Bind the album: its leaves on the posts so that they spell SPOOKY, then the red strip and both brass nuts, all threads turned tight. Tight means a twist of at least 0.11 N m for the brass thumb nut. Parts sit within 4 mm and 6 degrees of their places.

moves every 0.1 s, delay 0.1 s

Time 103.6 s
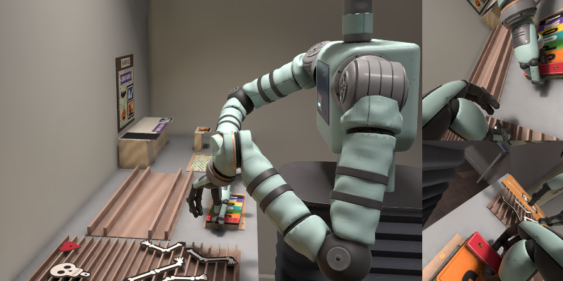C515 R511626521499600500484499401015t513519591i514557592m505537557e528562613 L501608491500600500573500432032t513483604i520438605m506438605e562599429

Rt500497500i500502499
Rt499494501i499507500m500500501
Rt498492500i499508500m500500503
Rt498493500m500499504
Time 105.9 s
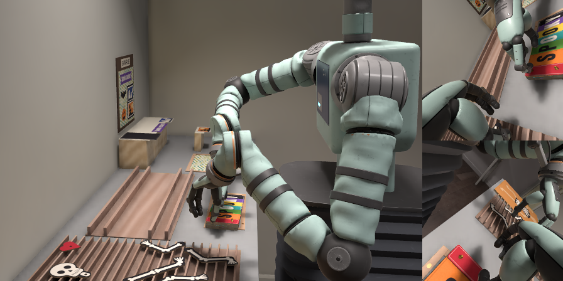C515 R511613521499600499484499401025t514513591i513566592m505536562e525554615 L501608491500600500573500432032t513483604i520438605m506438605e562599429

Rt500498505i500504506m499501507
Rt501491511i502513512m499507524
Rt501482512i504519511m499530539
Rt501480507i504517505m501548533
Rt499487502i503507501m501544517
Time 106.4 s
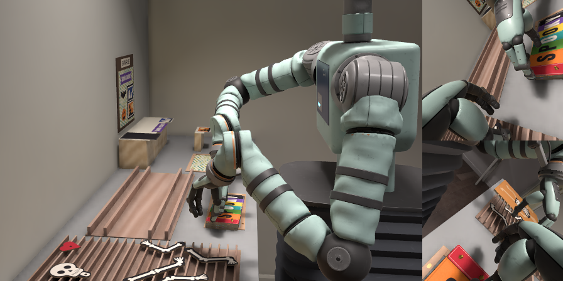C515 R511613521499600499484499401055t514500603i516584604m505552596e525554615 L501608491500600500573500432032t513483604i520438605m506438605e562599429

Ri503503500m501525503
Rt498497500m500511500
Ri502501500
hold
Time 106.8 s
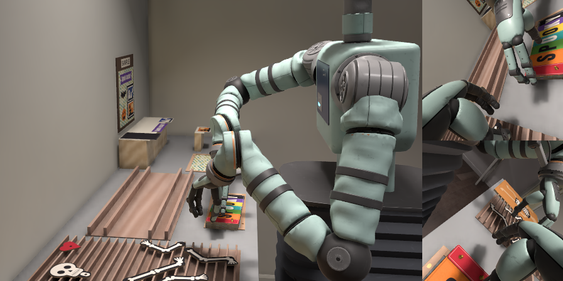C515 R511613521499600499484499401080t513490603i519589604m505588605e525554615 L501608491500600500573500432032t513483604i520438605m506438605e562599429

R501498500t500504501i500499500m500499500
R499496505500502501500t500511501i500494501m500493500 L498498496
R496493512500505501500t500516501i500489501m500488500 L495498490
R492489523500510500500t500513500i500486500m500488500 L490499482
R488484534500516500500t500511500i500488500m500488500 L484499473
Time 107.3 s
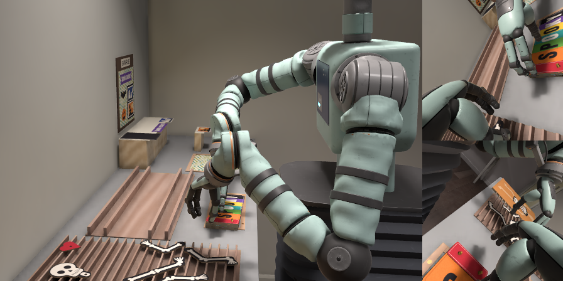C515 R510611525499600499479499402065t513502605i520580605m505580605e528551620 L499608488500600500573500432032t513483604i520438605m506438605e561598425

R486481540500519500500t500506500i500488500m500488500 L481499468500500501500e498492482
R485480544500520500500t500506500i500495500m500489500 L480499467e498492484
R497482541500522500500t500505500i500495500m500495500 L481499467e497491484
R513485535500523500500t500502500i500499500m500500499 L481498468e496490485
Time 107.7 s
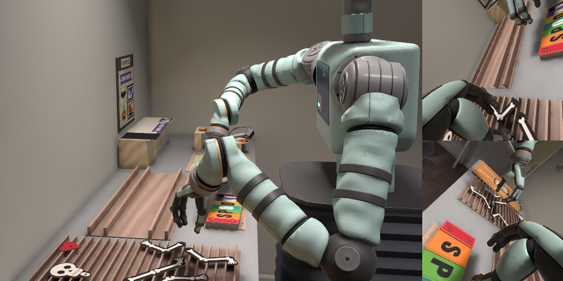C515 R504604540499600499455499411044t513510605i520568605m505567605e535545630 L491608476500600500573500431032t513483604i520438605m506438605e560595419

R504490529500523500500t500504500i500497500m500499500 L485498473e496492489
R480495525500524500500t500502500 L490499481
R472498530500524499500t500503500m500498500 L494499490
R478499540500523499500t500499500 L497499496
